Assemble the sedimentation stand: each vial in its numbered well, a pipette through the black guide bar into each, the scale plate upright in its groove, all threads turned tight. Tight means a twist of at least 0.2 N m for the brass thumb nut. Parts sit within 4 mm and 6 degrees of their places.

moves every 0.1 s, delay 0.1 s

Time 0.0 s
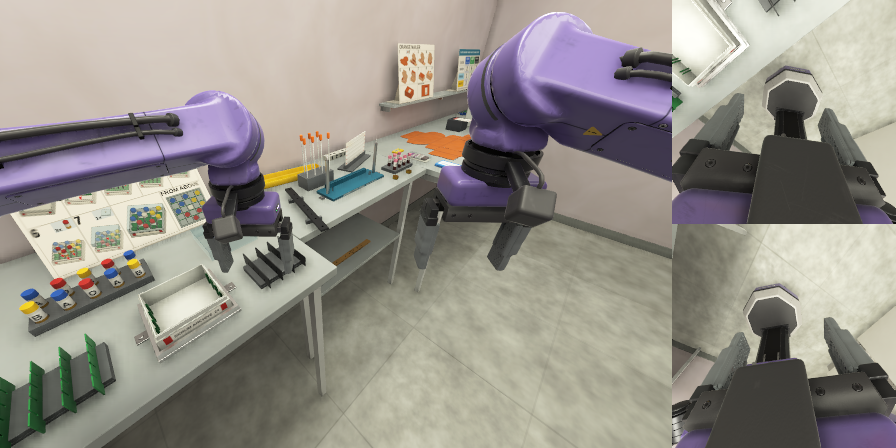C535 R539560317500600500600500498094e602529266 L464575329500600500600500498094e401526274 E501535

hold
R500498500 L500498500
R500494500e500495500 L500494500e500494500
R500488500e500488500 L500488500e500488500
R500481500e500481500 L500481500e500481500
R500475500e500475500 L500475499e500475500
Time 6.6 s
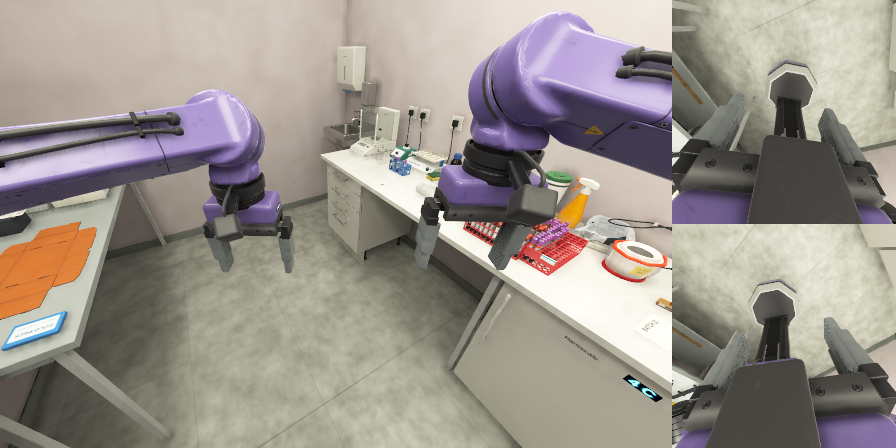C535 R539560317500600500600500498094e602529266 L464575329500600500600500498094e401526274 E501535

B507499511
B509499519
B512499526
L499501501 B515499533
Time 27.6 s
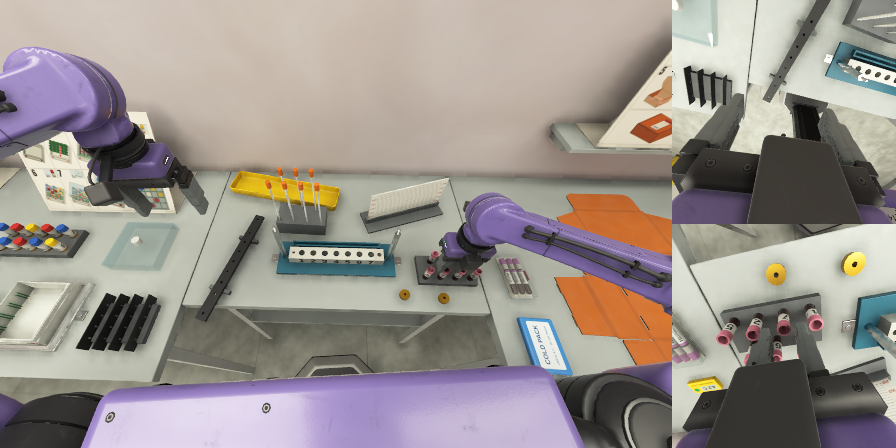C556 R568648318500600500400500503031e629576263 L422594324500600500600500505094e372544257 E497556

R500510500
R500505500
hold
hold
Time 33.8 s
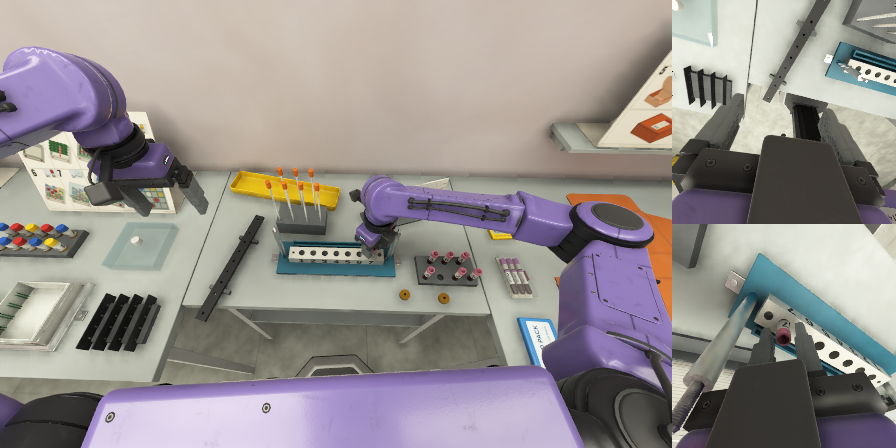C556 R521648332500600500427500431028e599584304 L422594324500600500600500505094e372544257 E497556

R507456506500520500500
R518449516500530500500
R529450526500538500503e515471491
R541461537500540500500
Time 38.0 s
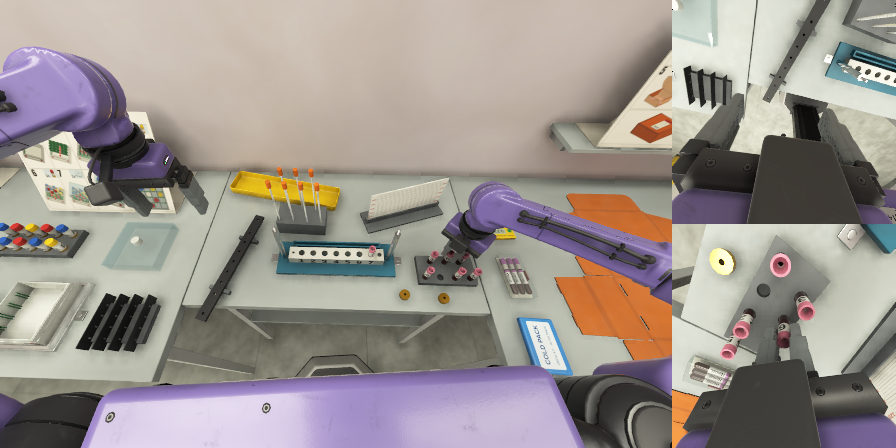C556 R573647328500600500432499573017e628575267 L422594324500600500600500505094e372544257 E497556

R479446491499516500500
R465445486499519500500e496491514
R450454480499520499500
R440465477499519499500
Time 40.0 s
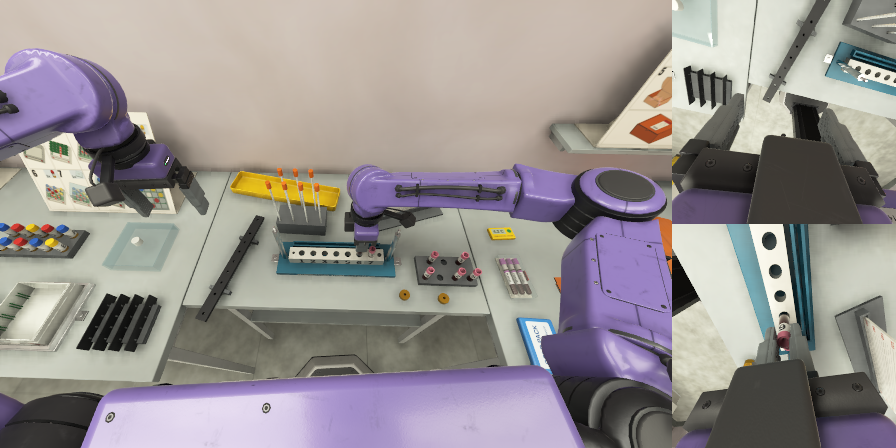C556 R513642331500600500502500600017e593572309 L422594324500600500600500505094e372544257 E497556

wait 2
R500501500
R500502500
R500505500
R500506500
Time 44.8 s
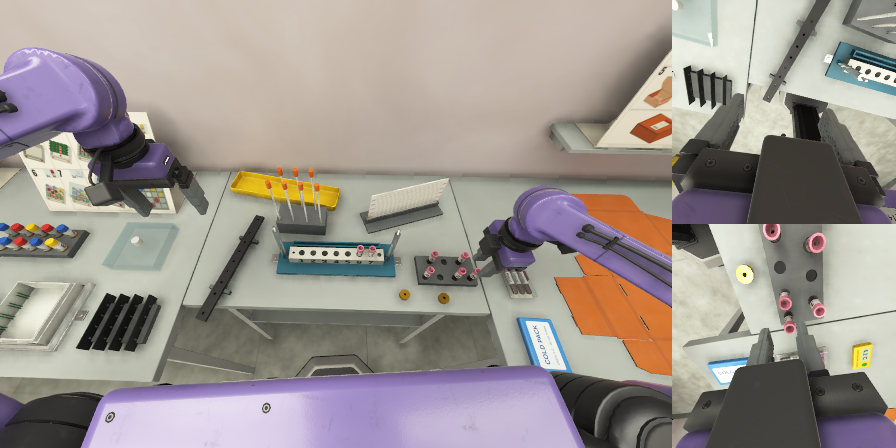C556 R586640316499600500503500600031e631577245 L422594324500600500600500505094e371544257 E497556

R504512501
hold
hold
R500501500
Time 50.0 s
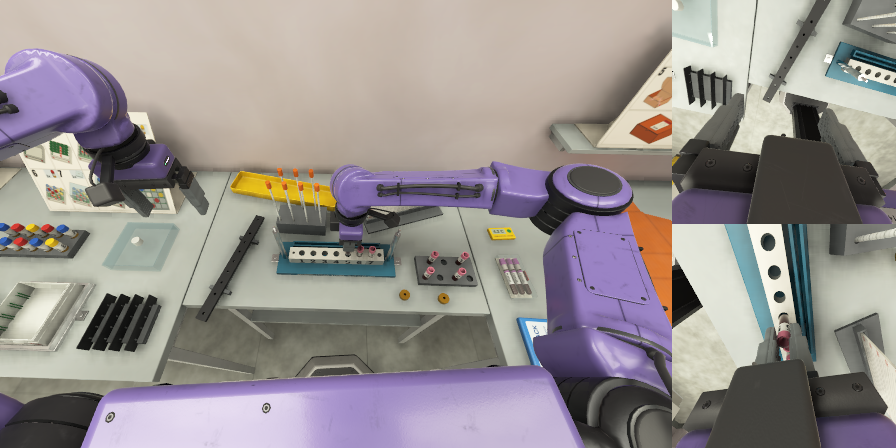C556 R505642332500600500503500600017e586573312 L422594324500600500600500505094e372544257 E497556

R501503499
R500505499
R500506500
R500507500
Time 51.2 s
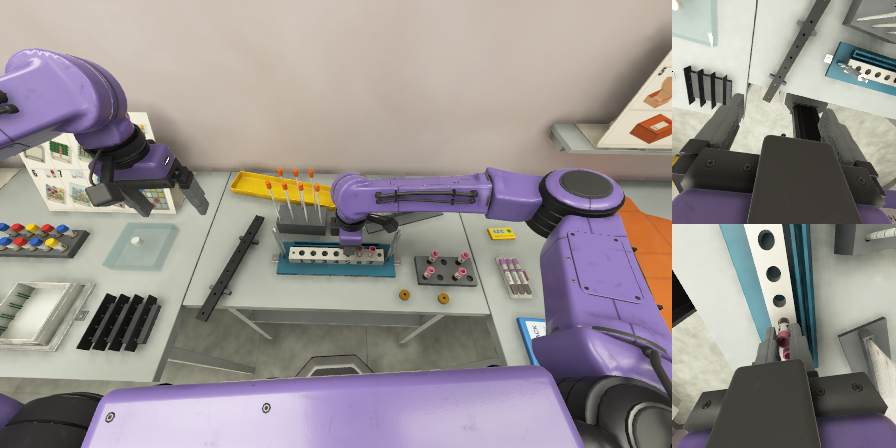C556 R505647332500600500503500600017e585576312 L422594324500600500600500505094e372544257 E497556

R500506500
R500506500
R500505499
hold
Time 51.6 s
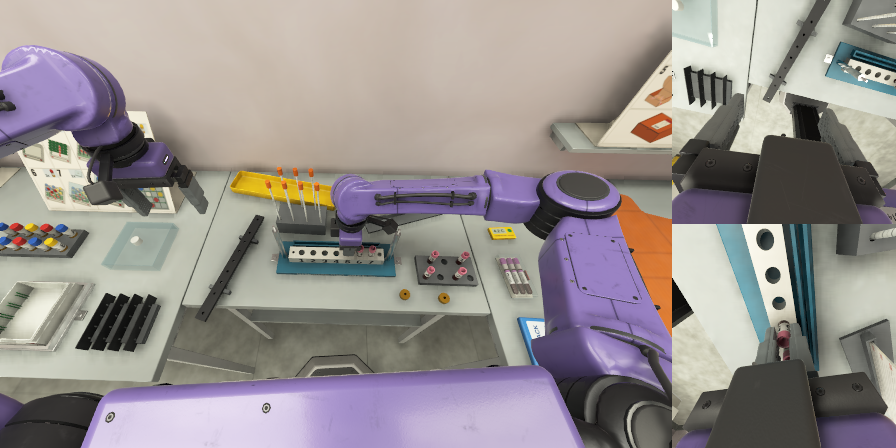C556 R505649332500600500503500600017e585576312 L422594324500600500600500505094e372544257 E497556

hold
hold
R500501500500500500511
hold
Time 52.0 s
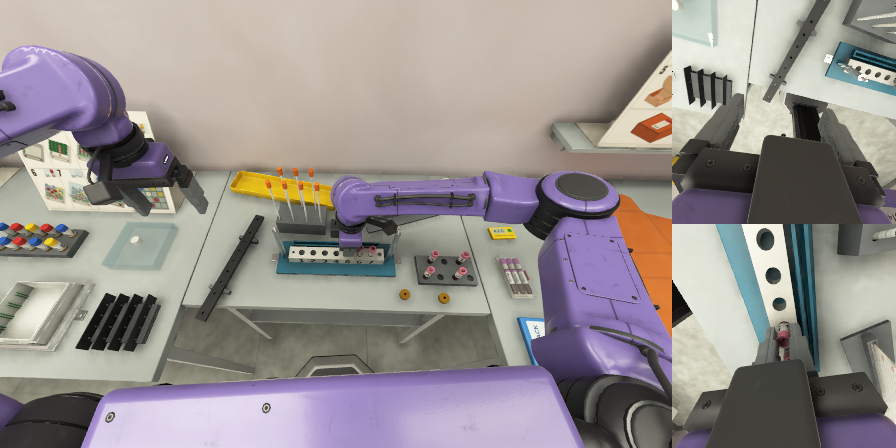C556 R505649332500600500503500600027e585577312 L422594324500600500600500505094e372544257 E497556

hold
hold
R500499500
R500493500
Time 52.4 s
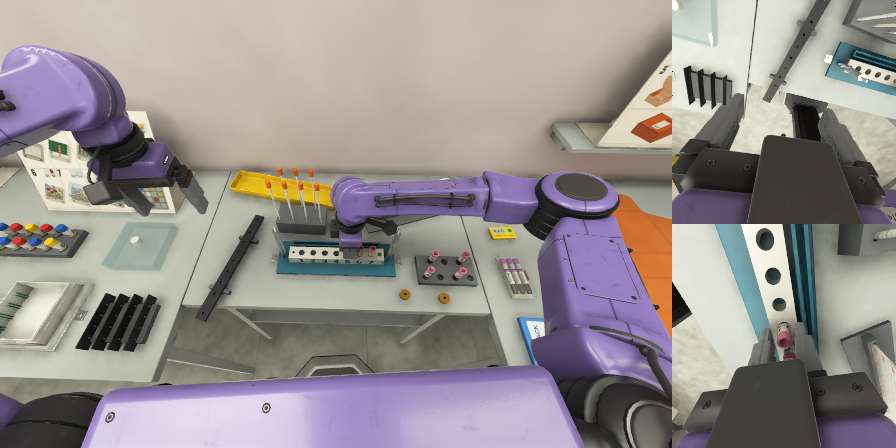C556 R505649332500600500503500600028e585577312 L422594324500600500600500505094e372544257 E497556

R501485499
R506474495e509488497
R513467488
R527468476
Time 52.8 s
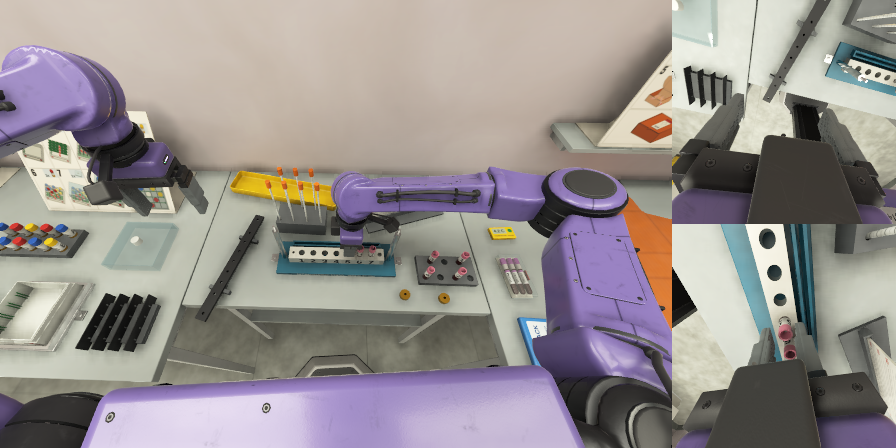C556 R507643330500600500503500600028e587574311 L422594324500600500600500505094e372544256 E497556

R540474465500500500503
R553483458e554490466
R561490458e561497456
R568494466499500499500e563502447
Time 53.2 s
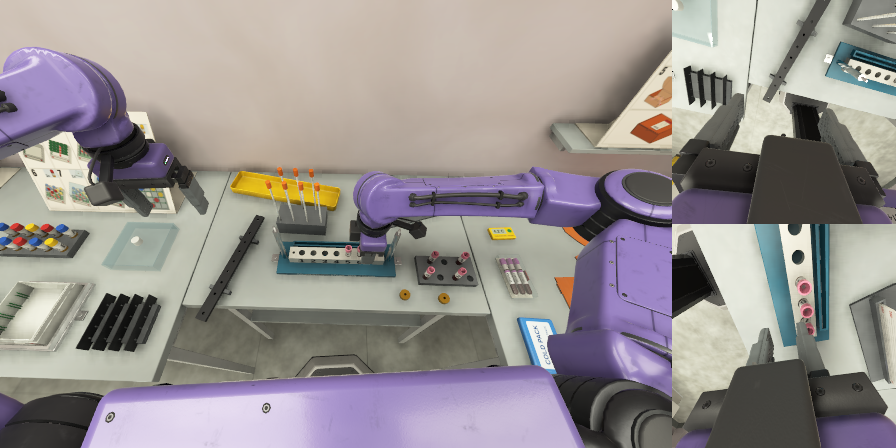C556 R520637320499600501503499600031e602570303 L422594324500600500600500505094e372544257 E497556

R573496477e561504438
R575498491e555507434
R575501501
R567508506
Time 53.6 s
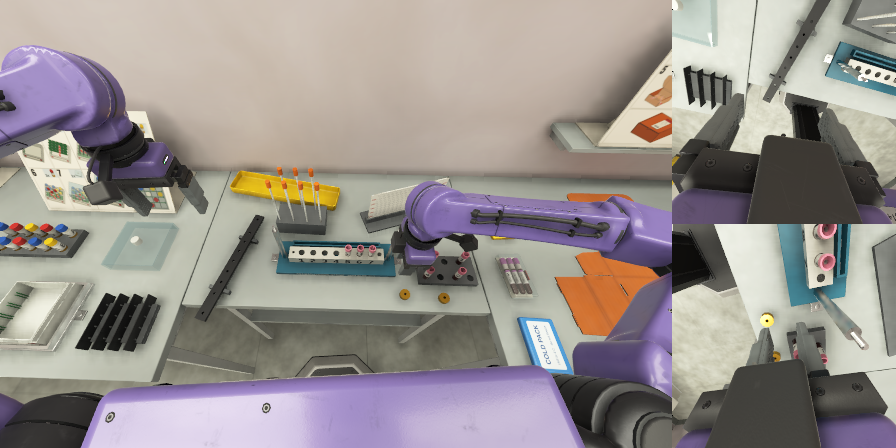C556 R542635315499600501503499600031e620571284 L422594324500600500600500505094e372544257 E497556

R557517508
R538523506
R522524504
R510519502
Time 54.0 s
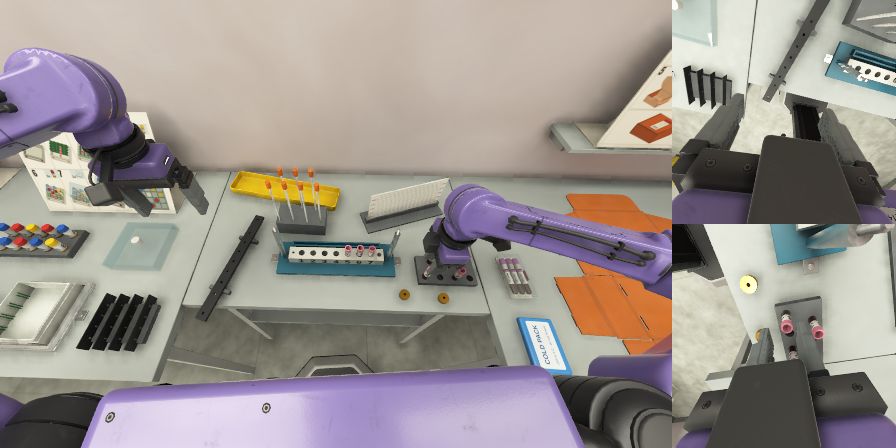C556 R556641317500600500503500600031e626574272 L422594324500600500600500505094e371544257 E497556

R504512501
hold
hold
hold
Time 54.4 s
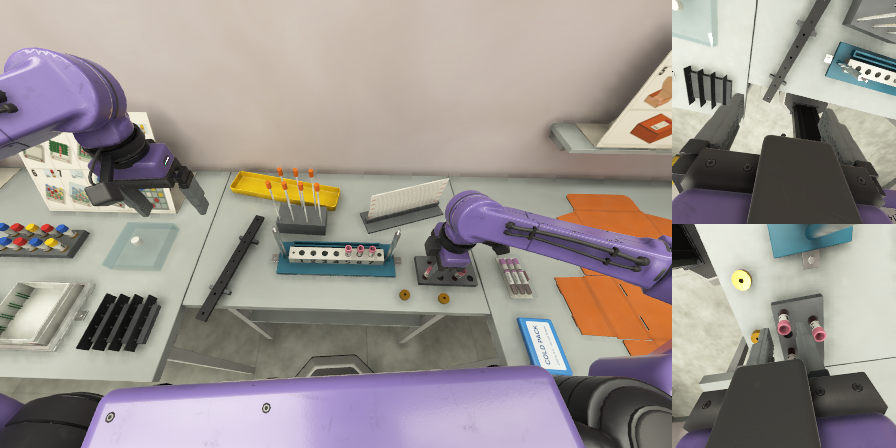C556 R558644317500600500503500600031e626575271 L422594324500600500600500505094e372544257 E497556

hold
R500506500
R500512500
R500518500
R500519500
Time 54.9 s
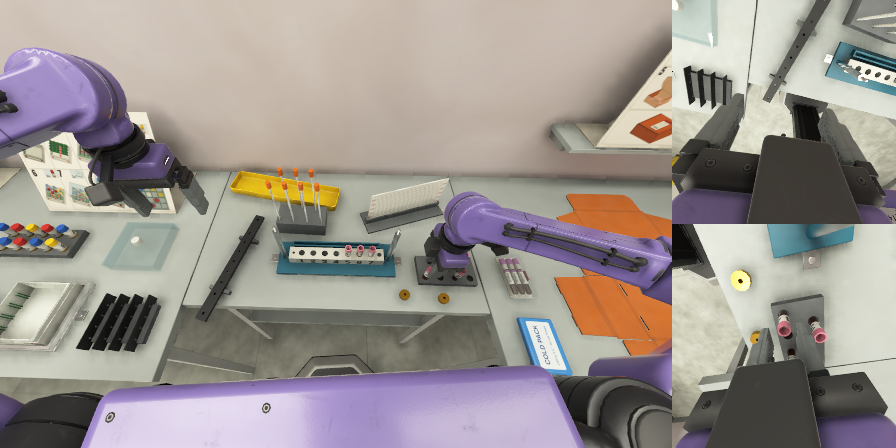C556 R558646317500600500503500600031e626575272 L422594324500600500600500505094e372544257 E497556

R500516500
R500510500
hold
hold
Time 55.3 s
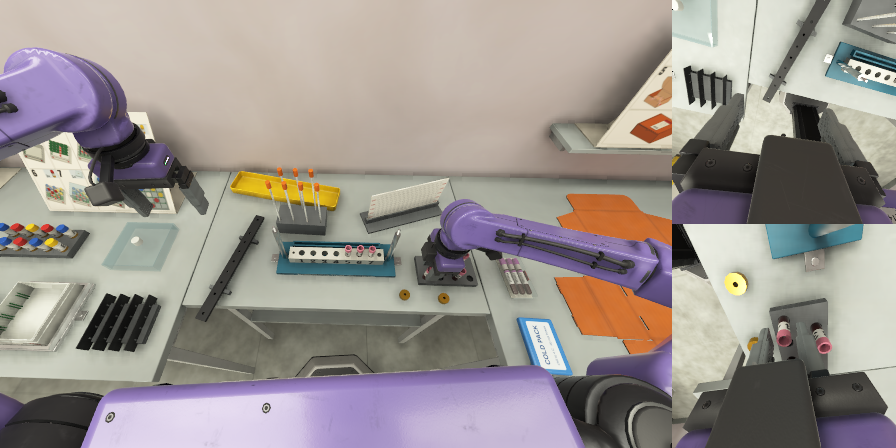C556 R558651317500600500503500600031e626576273 L422594324500600500600500505094e372544257 E497556

hold
R500500500500500500482
hold
hold
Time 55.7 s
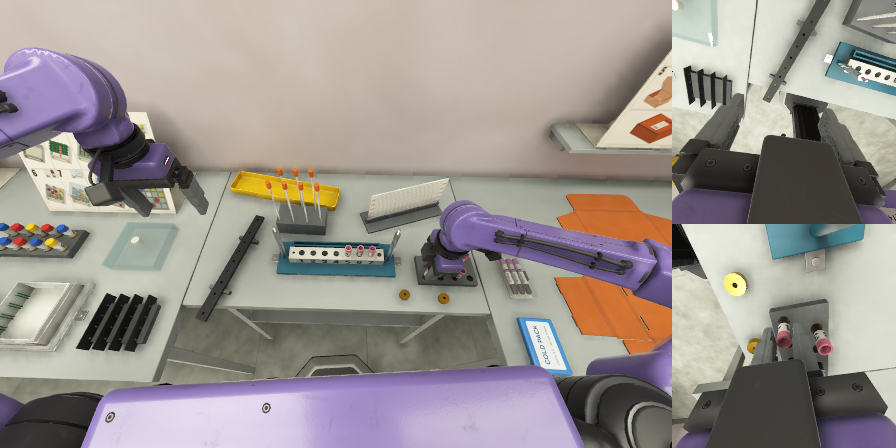C556 R558651317500600500503500600017e626576273 L422594324500600500600500505094e372544257 E497556

hold
R500499500
R500494500500500500495
R499486500
R492474498
R482464496
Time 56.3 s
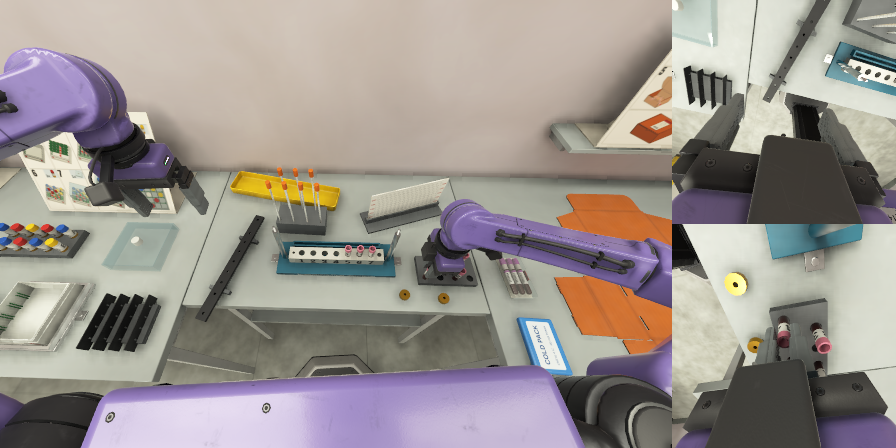C556 R557649317500600500503500600017e626575272 L422594324500600500600500505094e372544257 E497556

R465461494e489491525
R450464491
R438470490
R431474491
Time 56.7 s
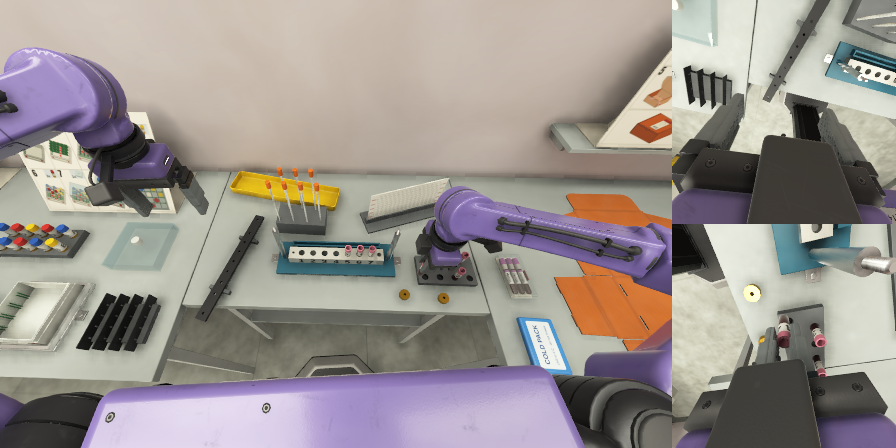C556 R547638316500600500503500600017e620572283 L422594324500600500600500505094e371544257 E497556

R428477496e451481560
R428478504e444481557
R431479516e440484551
R434481527e439486544
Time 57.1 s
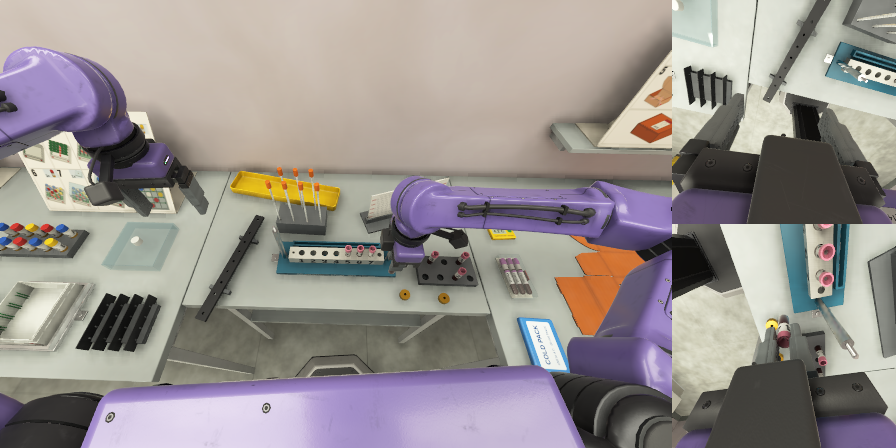C556 R526630315501600500503500600017e604565300 L422594324500600500600500505094e372544257 E497556

R436488536e441491537
R440498540e440499532
R448514537e449509525
R459528531e458518519
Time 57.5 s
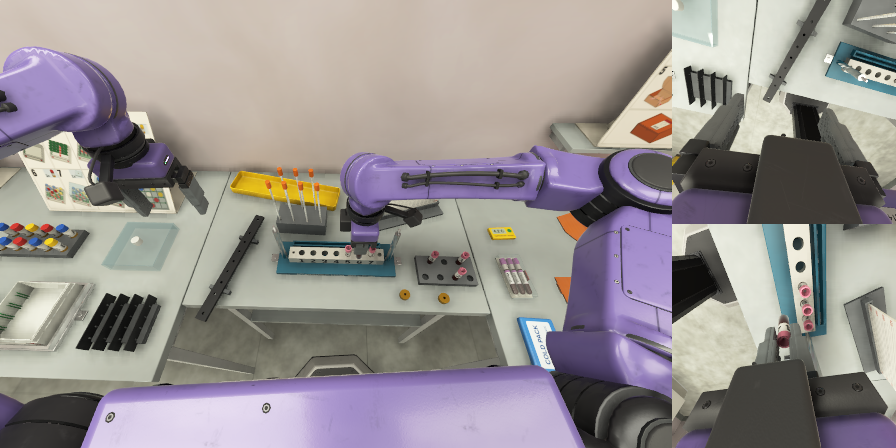C556 R506627325501600499503501600017e586564311 L422594324500600500600500505094e372544257 E497556

R473537522e473523512
R485538513e485525507
R494532507
R499523503
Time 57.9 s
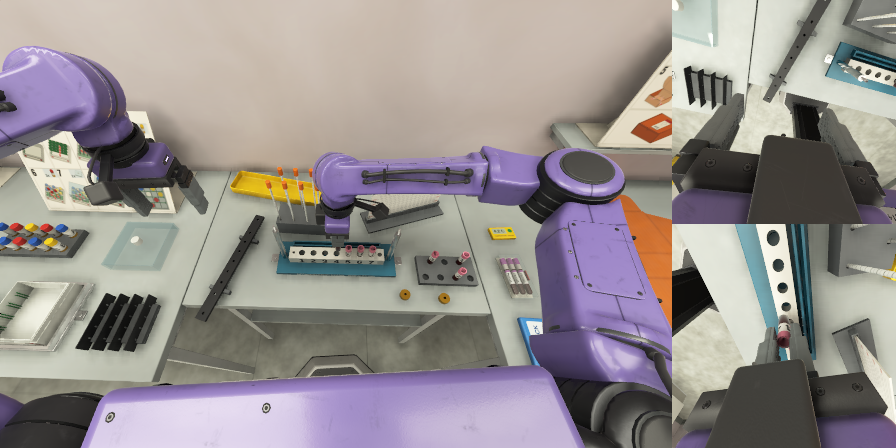C556 R497637331501600499503500600017e578570314 L422594324500600500600500505094e372544257 E497556

R500514502
hold
hold
hold
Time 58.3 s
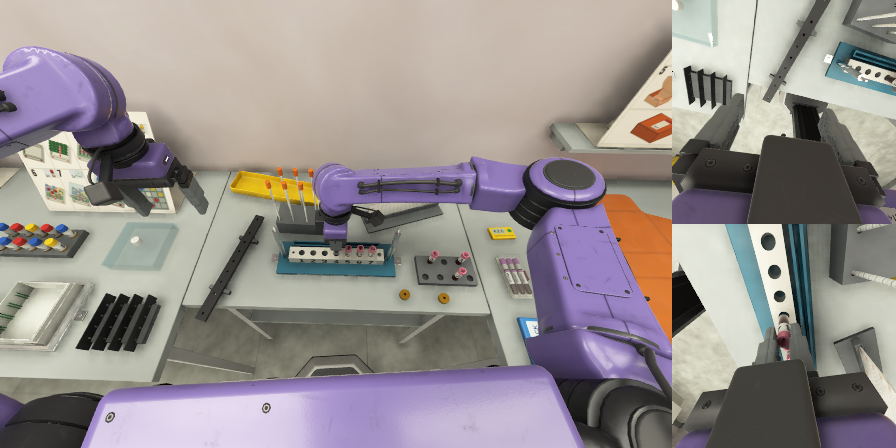C556 R497641332500600500503500600017e578573315 L422594324500600500600500505094e372544257 E497556

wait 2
R501501500
R501502500
R501504500
R501505499
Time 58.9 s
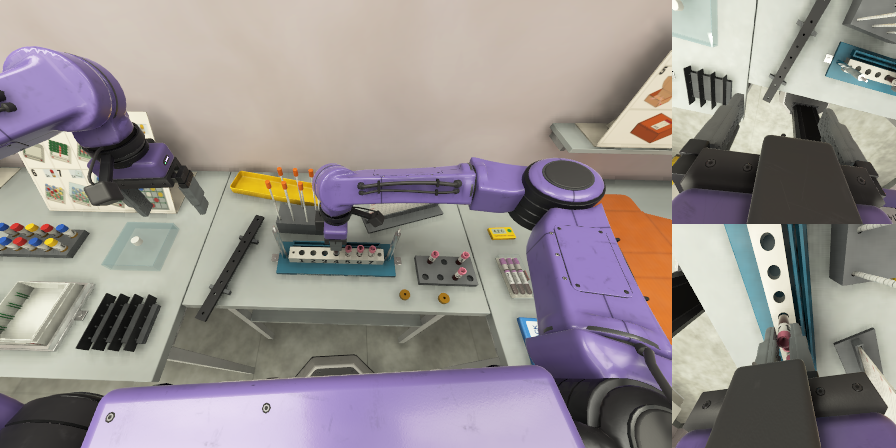C556 R497642332500600500503500600017e578573315 L422594324500600500600500505094e372544257 E497556

R501507500
R500508500
R500508500
R500508500
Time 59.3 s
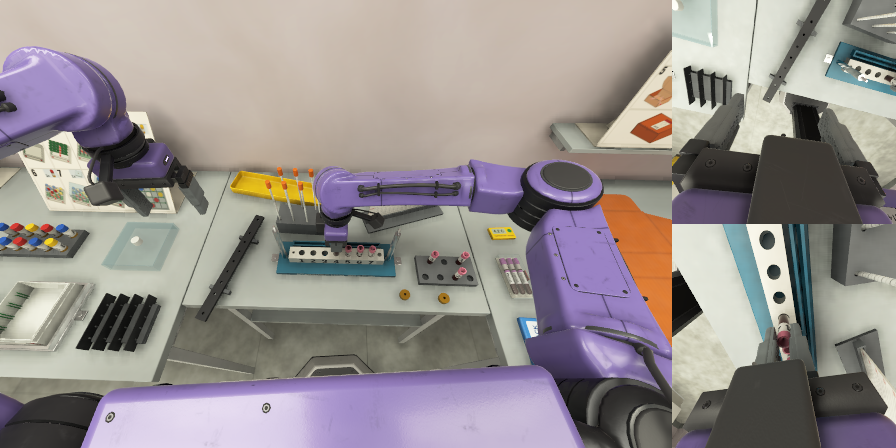C556 R497644332500600500503500600017e578574315 L422594324500600500600500505094e372544257 E497556

R500508500
R500508500
R500508500
R500508500
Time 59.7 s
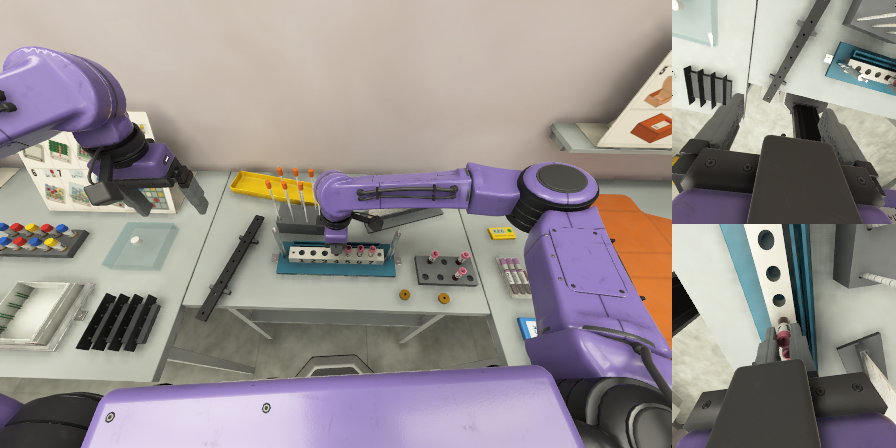C556 R497647332500600500503500600017e578575315 L422594324500600500600500505094e372544257 E497556

R500508500
R500507499
R500505499
hold
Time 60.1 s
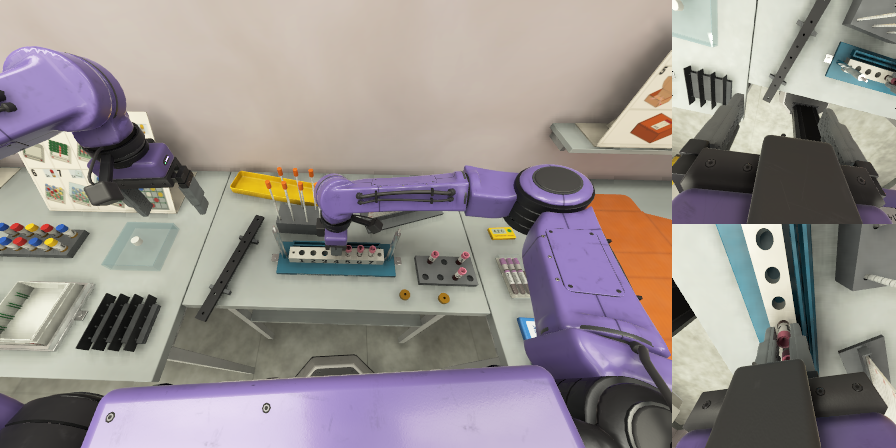C556 R497649332500600500503500600017e577576315 L422594324500600500600500505094e372544257 E497556

hold
hold
R500501500500500500511
hold
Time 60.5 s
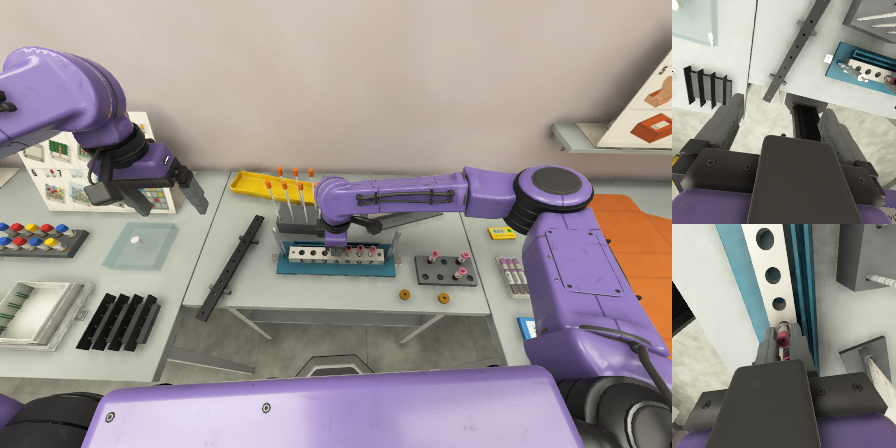C556 R497649332500600500503500600017e577576315 L422594324500600500600500505094e372544257 E497556

hold
hold
R500496500e503503499
R500490500e501498500
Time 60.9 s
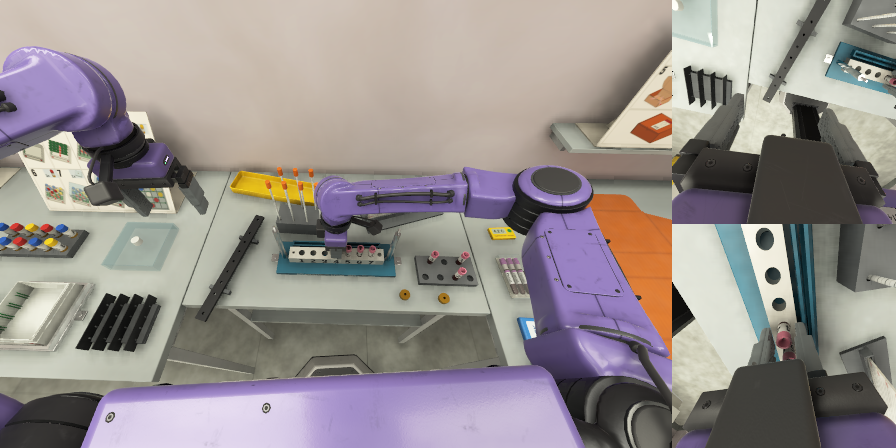C556 R497650332500600500503500600028e577576315 L422594324500600500600500505094e372544257 E497556

R501477500e504490499
R503461500e506479498
R509447500e511471496
R518439499e522466491
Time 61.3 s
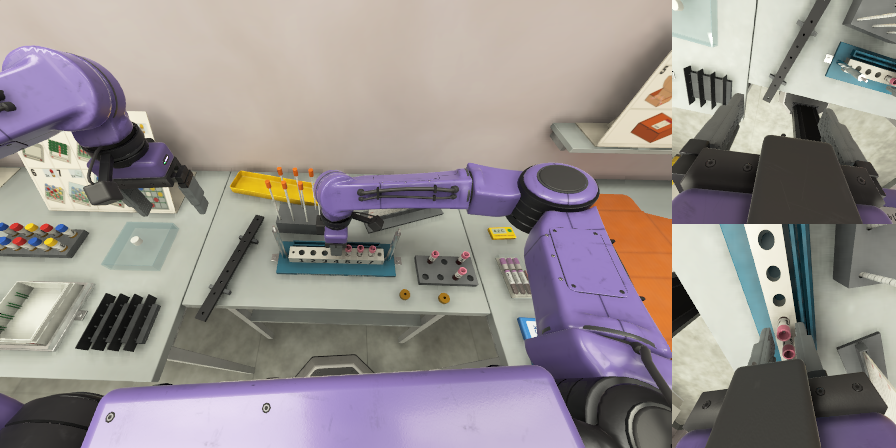C556 R498642332500600500503500600028e579572314 L422594324500600500600500505094e372544257 E497556

R532440498500499500503e533466485
R548448497e544472478
R561462496e554483471
R570478496499500500500e559495465
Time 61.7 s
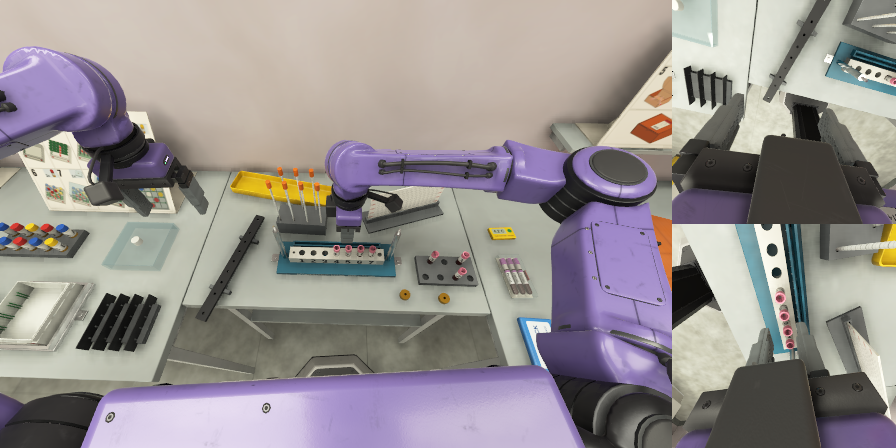C556 R508624332500600501502499600031e591563309 L422594324500600500600500505094e372544257 E497556

R575492495e561505459
R577504496e560512454
R576512495e555516451
R576519495e551518447
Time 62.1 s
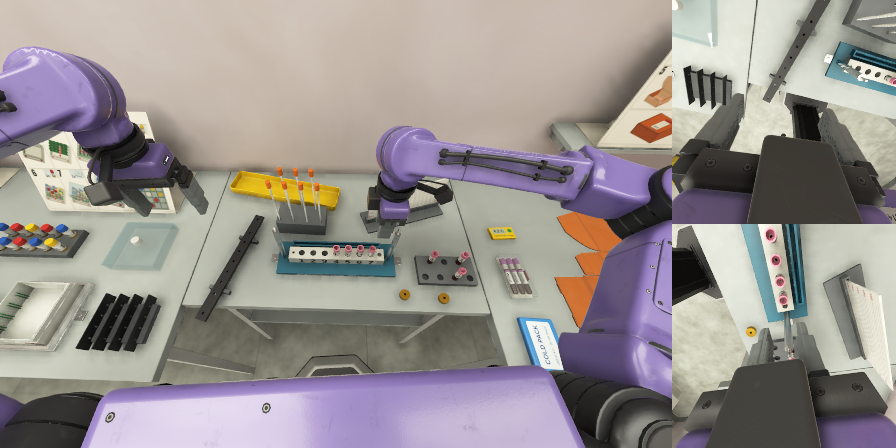C556 R530621331499600500502500600031e609565296 L422594324500600500600500505094e372544257 E497556

R573525495e545519446
R570532495e537521448
R562538496e529517453
R550542496e521516465
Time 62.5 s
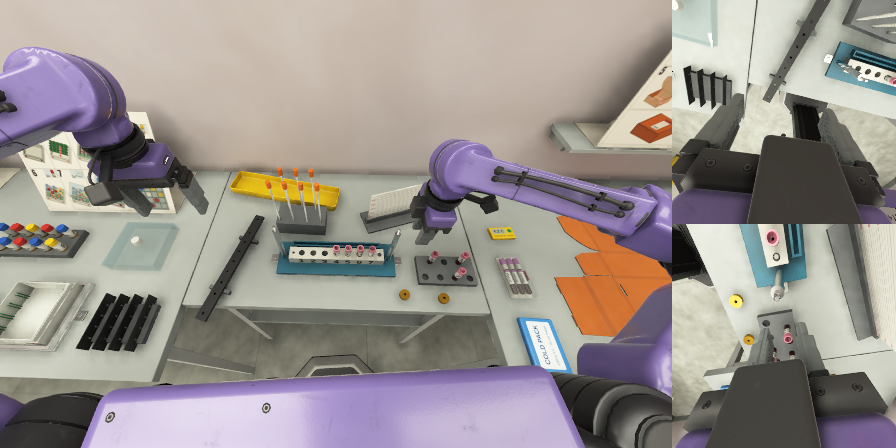C556 R552629330499600500502500600031e622571280 L422594324500600500600500505094e372544257 E497556

R534540497
R519536498
R509527499
hold
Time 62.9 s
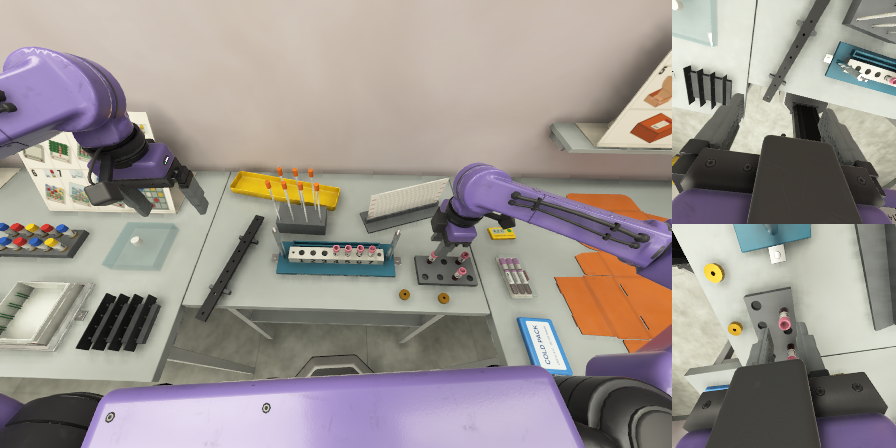C556 R562641329500600500502500600031e625575274 L422594324500600500600500505094e372544257 E497556

R501508500
hold
hold
hold
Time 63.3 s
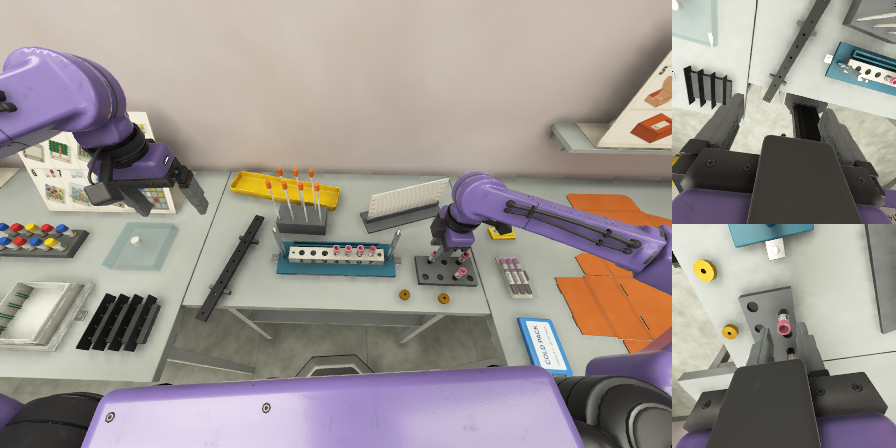C556 R563644329500600500502500600031e625575274 L422594324500600500600500505094e372544257 E497556

R500500500
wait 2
R500506500
R500512500
R500518500
R500520500
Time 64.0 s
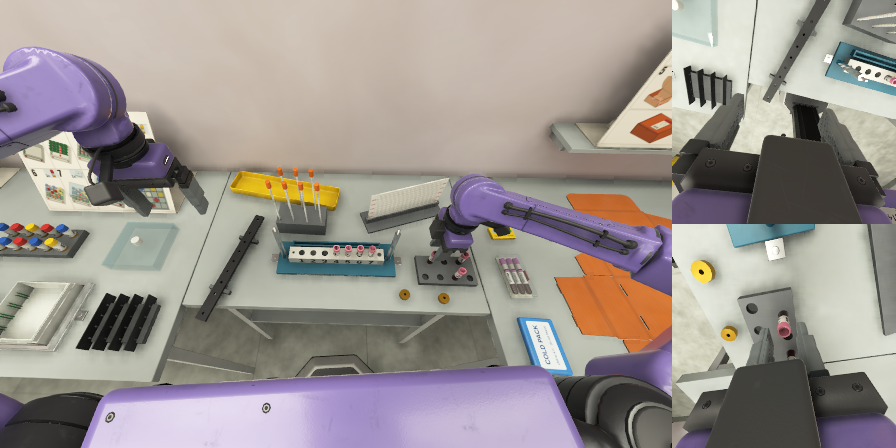C556 R563647329500600500502500600031e625576275 L422594324500600500600500505094e372544257 E497556

R500516500
R500510500
hold
hold
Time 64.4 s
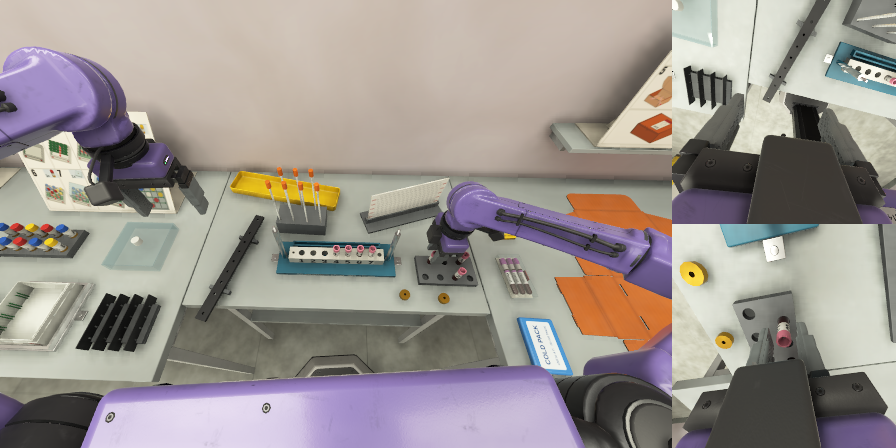C556 R563651329500600500502500600031e624576275 L422594324500600500600500505094e372544257 E497556

hold
R500500500500500500482
hold
hold
hold
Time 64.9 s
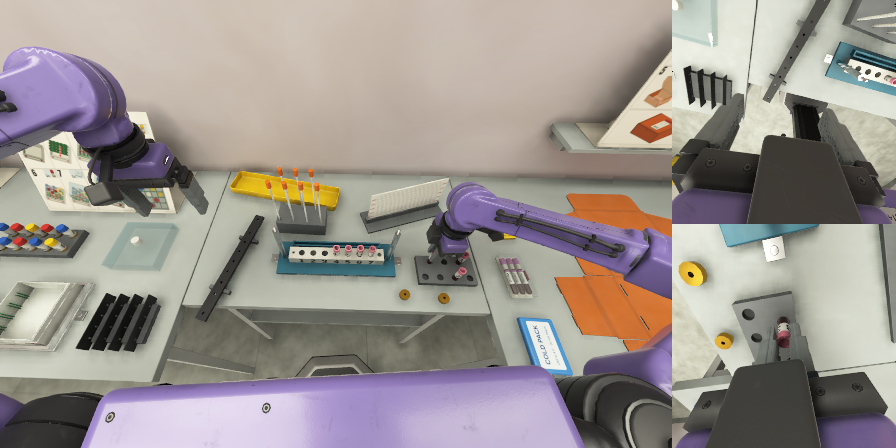C556 R563651329500600500502500600017e624576275 L422594324500600500600500505094e372544257 E497556

R500499500
R500494499500500500495
R499486499
R494472498
R486460495
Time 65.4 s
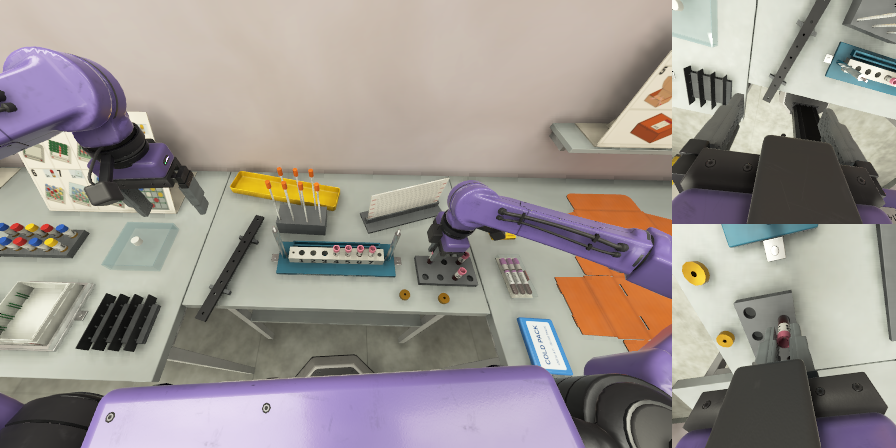C556 R563648329500600500502500600017e625576275 L422594324500600500600500505094e372544257 E497556

R471454491
R456456486e489490523
R443464482
R435473480
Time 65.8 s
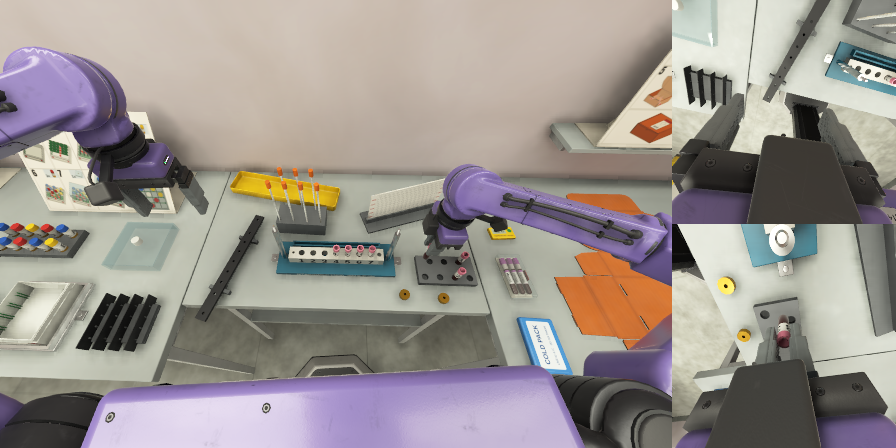C556 R552634325500600500503500600017e622572280 L422594324500600500600500505094e372544257 E497556

R430480481
R428484483
R427485491e450484552
R427486499e443486550
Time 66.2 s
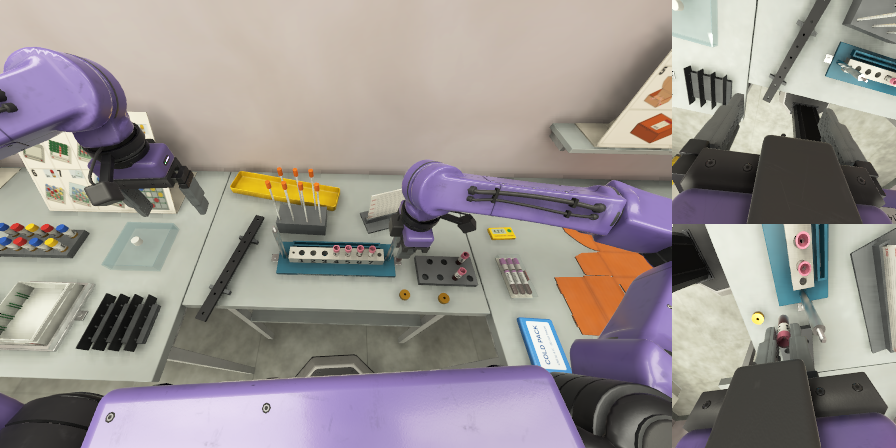C556 R530629320501600500502500600017e610567296 L422594324500600500600500505094e372544257 E497556

R427488510e436490547
R427490519e435491541
R428497526e431497536
R431506528e434502529
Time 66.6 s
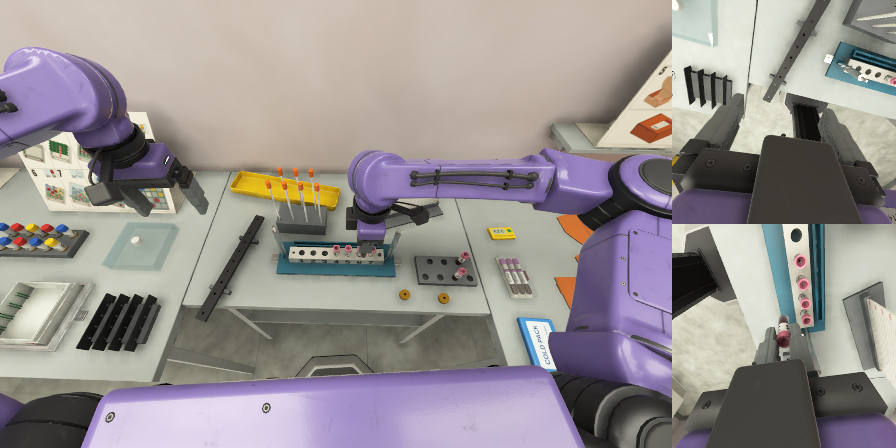C556 R508625324501600499502501600017e590564309 L422594324500600500600500505094e372544257 E497556

R440520526e440513523
R451532521e450521517
R467539515e468525510
R481539509e480525506
